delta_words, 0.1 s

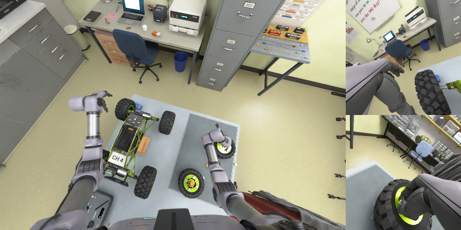R 381 916 138, -1 100 1, 97 1 -24, 9, tips 15 34 124, 22 59 125, 5 58 125, -12 43 56, -28 40 51. L -440 700 361, 0 100 0, 4 0 -100, 96, tips 15 12 123, 26 -105 124, 5 -106 125, -16 -106 122, -40 -102 103. Base. Camera 1773, 0 93 36, 100 0 0

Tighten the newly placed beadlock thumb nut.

R right 1 tipnear 1 cw 29 close 9t502518494i499491497m500492496r500499501l500500500 L right 0 tipaway 0 B500500500
